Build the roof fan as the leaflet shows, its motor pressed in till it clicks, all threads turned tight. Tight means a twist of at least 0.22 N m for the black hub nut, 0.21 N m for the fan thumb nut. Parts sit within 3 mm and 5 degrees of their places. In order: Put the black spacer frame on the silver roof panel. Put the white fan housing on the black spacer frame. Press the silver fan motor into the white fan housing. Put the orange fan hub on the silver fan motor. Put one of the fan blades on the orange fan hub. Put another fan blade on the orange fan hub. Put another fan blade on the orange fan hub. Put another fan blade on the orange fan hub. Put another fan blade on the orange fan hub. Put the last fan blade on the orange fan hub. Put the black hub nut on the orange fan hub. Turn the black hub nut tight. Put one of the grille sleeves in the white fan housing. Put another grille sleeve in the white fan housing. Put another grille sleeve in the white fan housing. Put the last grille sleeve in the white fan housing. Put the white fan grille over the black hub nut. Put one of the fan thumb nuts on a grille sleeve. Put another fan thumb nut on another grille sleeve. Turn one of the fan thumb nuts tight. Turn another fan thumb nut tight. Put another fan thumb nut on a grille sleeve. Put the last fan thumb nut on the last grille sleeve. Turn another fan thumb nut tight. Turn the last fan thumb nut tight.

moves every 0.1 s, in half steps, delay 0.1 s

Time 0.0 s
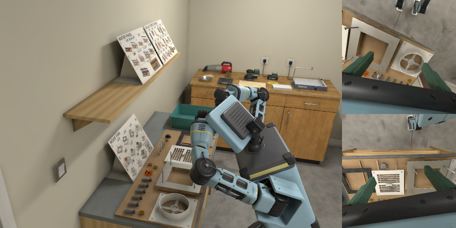C525 R576707650500600501495501400110e643665687 L545708580500600500494500400110e536685511

hold
B501498499
B503493497
B505486493
B507479490
B510474487
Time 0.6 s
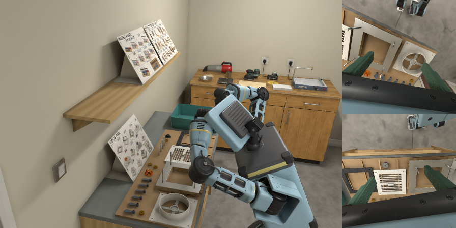C525 R576707654500600501494501400110e643665689 L544708585500600500493500400110e535685515

B512469485
B512467484
B512466484
B512466484
B512468485
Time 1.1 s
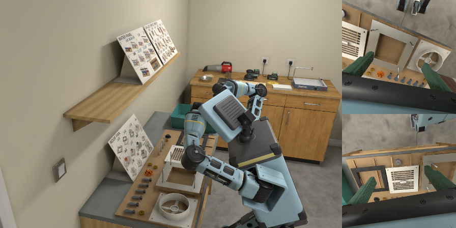C525 R577707675500600501488501401110e646665705 L541708608500600500487500401110e528685537

B510472486
B508478489
B506484492
B504490495
hold
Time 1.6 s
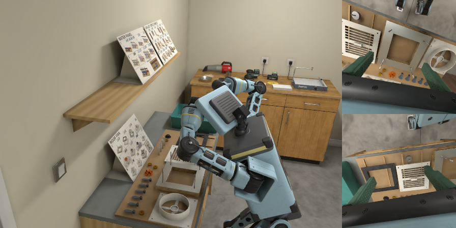C525 R578707691500600501484501401110e648665719 L539708625500600500483500402110e523685556

hold
hold
hold
hold
hold
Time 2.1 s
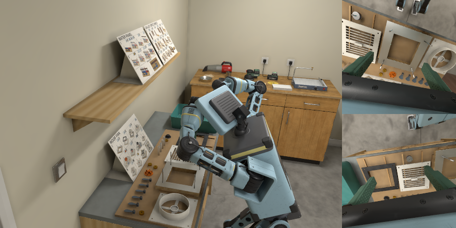C525 R578707691500600501484501401110e649665720 L539708625500600500483500402110e522685557

hold
R499500495497502501500
R496504491493506500500
R494506487488510500500
R491506480485512498500
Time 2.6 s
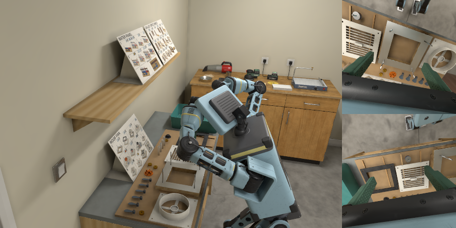C525 R578707690500600497481497402110e648666720 L539708625500600500483500402110e522685557

R489508477480516497500
R486508470476522497500e493500503
R483506466472526497500e495500501
R479504461466530494500e492502505
R476502459463536491500e490504508
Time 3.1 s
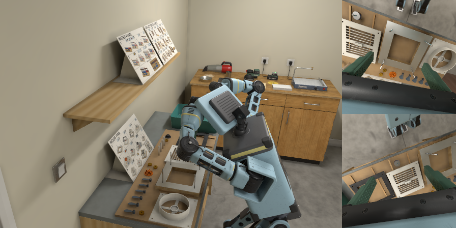C525 R574709682500597476462478410110e647666721 L539708625500600500483500402110e522685557

R470498458460542489500e490504508
R466494456456546487500e488506509
R461490457452550482500e487506511
R452486464449556476500e487506511
R443480470447560472500
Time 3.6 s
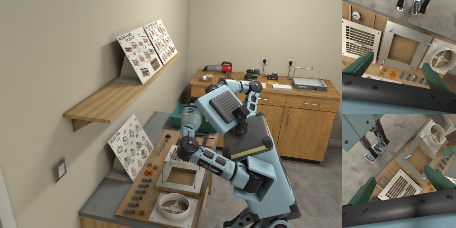C525 R565708670494580440426457449110e643666723 L539708625500600500483500402110e522685557

R435478479444564466500
R426476490441568462500
R419480506438572455500
R413484524435576449500
R406492543431580444500
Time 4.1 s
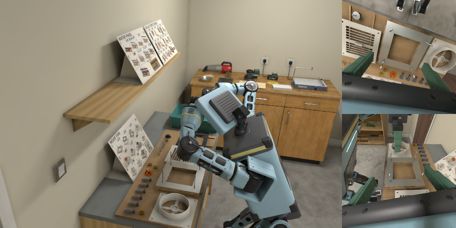C525 R546702667470546416405483525110e639669726 L539708625500600500483500402110e522685557

R400504563429582440500
R400520587425584438500
R403534609426586441500e485510509
R412542624434586448500e486508508
R425544634446584458500e487506506
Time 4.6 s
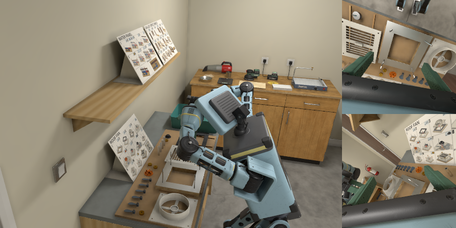C525 R520707689427523436460562568110e634671729 L539708625500600500483500402110e522685557

R438540636462578470500e490506505
R451532637477572476500
R467522635488568481500
R481516631495566481500
R495518626496562479500e492498502
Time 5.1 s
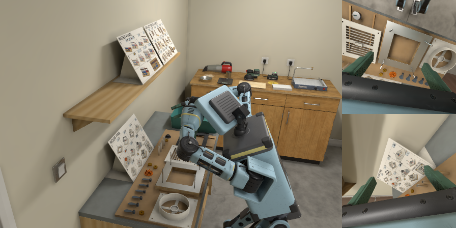C525 R506716725407534488522582553110e631673730 L539708625500600500483500402110e522685557

R510520618496560476500e492500502
R524526611495558474500e493504503
R537530600492556471500e491504504
R549530589490554470500e492502502
R558532573489550468500e492502502
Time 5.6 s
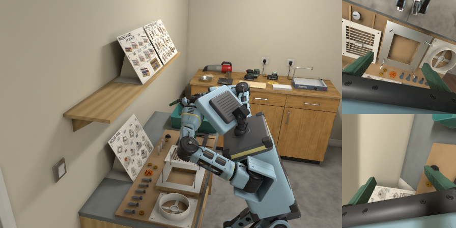C525 R511723755424556532564573524110e628672730 L539708625500600500483500402110e522685557

R566536557486546466500e492502502
R571532541484544465500e490498501
R577530528481542462500e488498500
R578526515478538463500e488500500
R578522503477536465500e490500501
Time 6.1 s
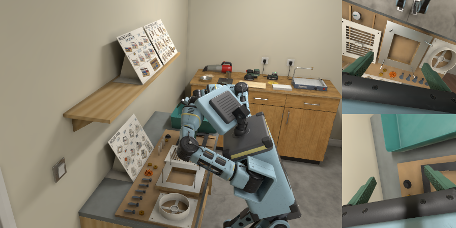C525 R531733767464581546586548483110e626673731 L539708625500600500483500402110e522685557

R575516492474536465500e489500503
R570510482470542472500e491504504
R560502475467556485500e492508505
R541496478472564497500e494510506
R521492485478562505500e494510506
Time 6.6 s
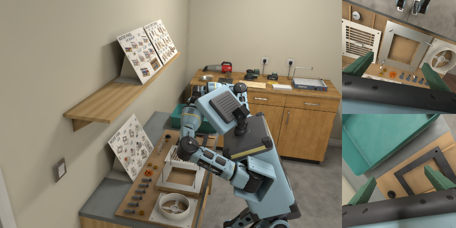C525 R549735764501596529576518438110e624674732 L539708625500600500483500402110e522685557

R508494491483556508500e497512505
R503494495487552511500e499512506
R502492497489550510500
R499492497489546510500e500508504
R499496497490544508500e499512506
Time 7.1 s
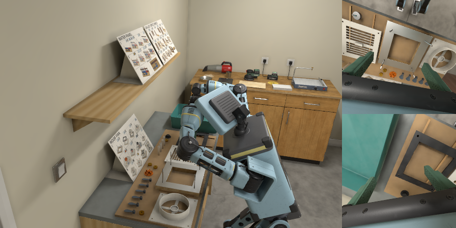C525 R551733762504599515534513407110e624677733 L539708625500600500483500402110e522685557

R499496497491540506500
R499494497491536506500
R499496497492534505500e500510504
R499496497492530505500
R499498497493526503500
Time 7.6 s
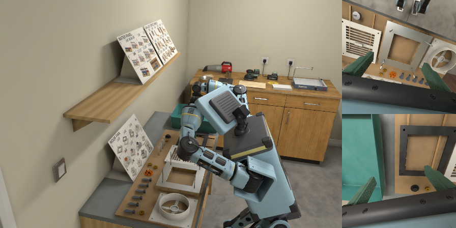C525 R551732761502600506498506400110e624679734 L539708625500600500483500402110e522685557

R501496498493524503500
R501496498495520501500e501508503
R500498500495516501500
R500500500497512501500
R498498499497510501500
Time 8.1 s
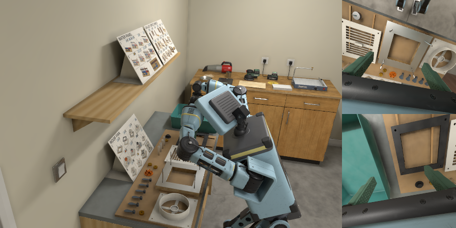C525 R551732761500600501479501402110e624681735 L539708625500600500483500402110e522686557

hold
hold
hold
R500500500500500500460 L495510485500500500460e496492476
R500500500500500500460 L487522468500502500460e492488453
R501500498500500500460 L475536445500502500460e489484425
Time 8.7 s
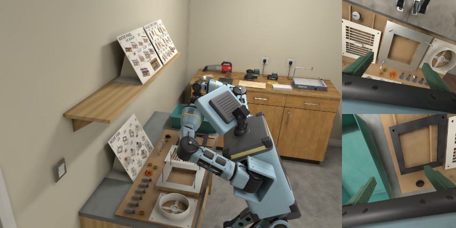C525 R551731761500600500476500403106e623680735 L539709624500600500482500402110e522685556

R500500500500500500460 L468550429500502500463e491482403
R500500500500500500463 L464556417500504500500e497482390
L463560412e494510395
L462562409500502500500e490540398
L462564409500502500500e494550403
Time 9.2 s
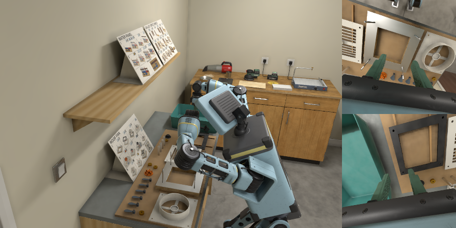C525 R551731760500600500476500403040e624680735 L531722605500600500480500402058e520683530

L462564409500504500500e504546402
L462564409e510550407
L464564410497504501500e516550409
L462564409
L464566410500504500500
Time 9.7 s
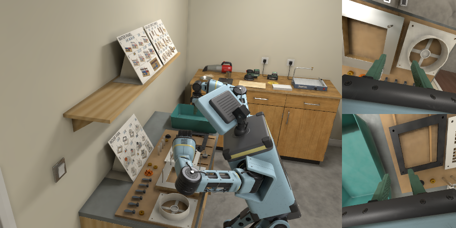C525 R551731760500600500476500403040e624680735 L521739580500600500477500403058e521696504

L464564410
L466562414497502501500
L469556425497502501500
L478542444
L485528463500502500500e521508473
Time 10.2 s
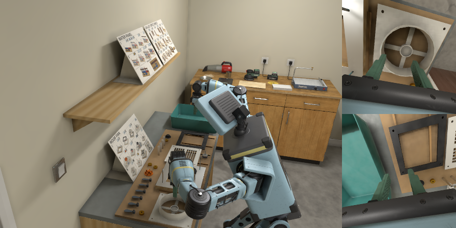C525 R551731760500600500476500403040e624681735 L512756558500600500475500403058e531708484

L493514481
hold
L500500500
hold
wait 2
R503500502502502501500
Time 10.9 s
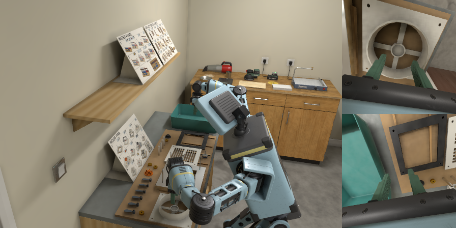C525 R551731761500600500476500403040e624681735 L510760553500600500474500404058e534709480

R509502505
R512504507500504500500
R515506509498504499500
R518508513499504502500
R522510514499506502500
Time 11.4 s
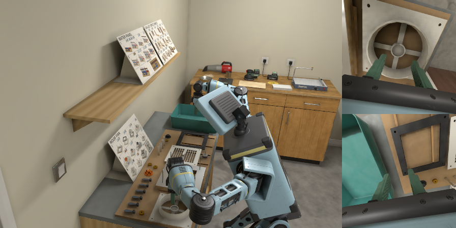C525 R553732762500600500473500404040e626682735 L510760553500600500474500404058e534709480

R524512515498506499500
R525514513498506499500
R525516513498506499500
R527520514498506499500e520524505
R528524512497506501500e522528506
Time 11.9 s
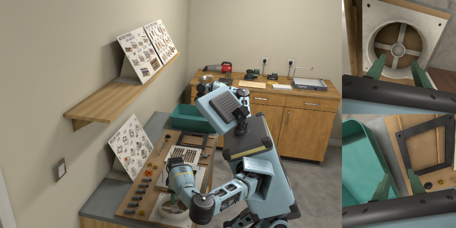C525 R560735766499600499468499405040e631686736 L510760553500600500474500404058e534709480

R524528510497506501500e520528505
R521530508498506499500e515532507
R518532504497506498500e512536507
R514532504496504500500e510532506
R509534501496502500500e509532505
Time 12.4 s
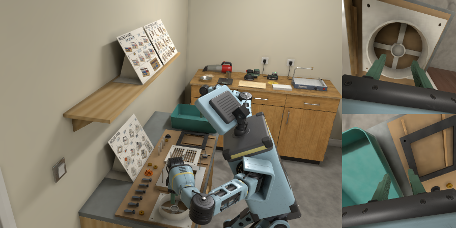C525 R566743768499600496462496407040e636694738 L510760553500600500474500404058e534709480

R507534497497502498500e507534504
R501534494497500498500e499534506
R495532492497498498500e497534505
R489530491e491534506
R486528489498498499500e492530505
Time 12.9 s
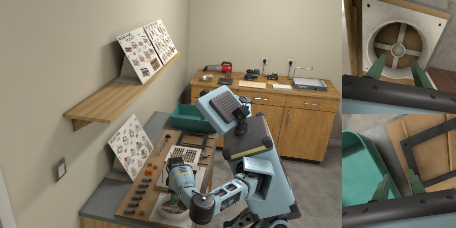C525 R567752768500600493462493408040e637703739 L510760553500600500474500404058e534709480

R484524488498496499500e487526506
R482522487501494498500e485520505
R480518487501494498500e484520507
R477514488501494498500e481518505
R476508490503494499500e481512505
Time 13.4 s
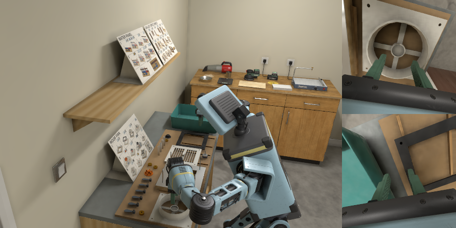C525 R562758764502600492465493406040e633710741 L510760553500600500474500404058e534709480

R477508488504494498500e481510505
R478504489505494499500e480508502
R477500491505494499500
R479498492505494499500
R480498495505496499500
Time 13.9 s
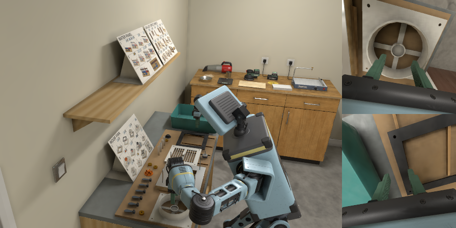C525 R556759762503600496471497404040e628712741 L510760553500600500474500404058e534710480

R483496497504496498500
R486494496503496499500
R488496497504496500500e491496499
R490496496e493494500
R492496498503498499500e493496500
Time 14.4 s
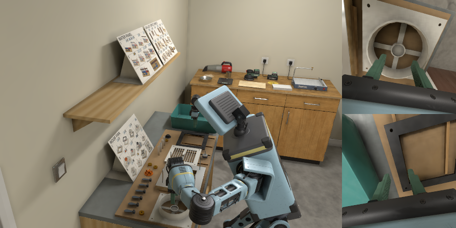C525 R552758761504600501474502403040e624713742 L510760553500600500474500403058e534709480

Re495500501 L500502500
R496498500
hold
hold
hold
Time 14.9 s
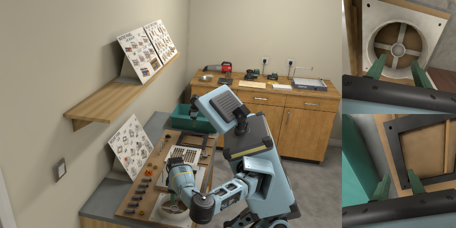C525 R550758760504600502475503403040e622713742 L509760553500600500474500404058e534709480

R504524500503500499500
R507548500
R510564499501500498500
R509566501501500498500
R506560501
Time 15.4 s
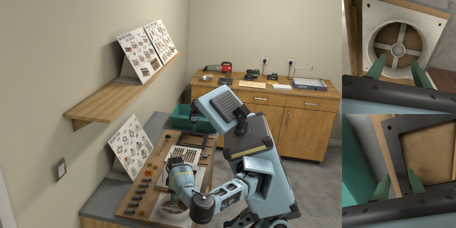C525 R552768760505600503476504403040e624713742 L509760553500600500474500404058e534709480

R504546500
R502526501
hold
hold
R500498500500500500460
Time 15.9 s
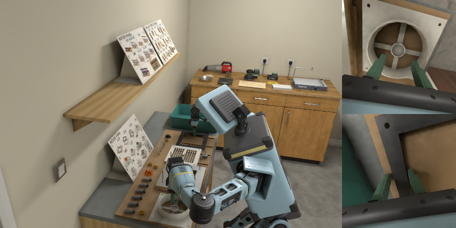C525 R552776760505600503476505403040e624714742 L509760553500600500474500404058e534709480

hold
hold
hold
hold
hold
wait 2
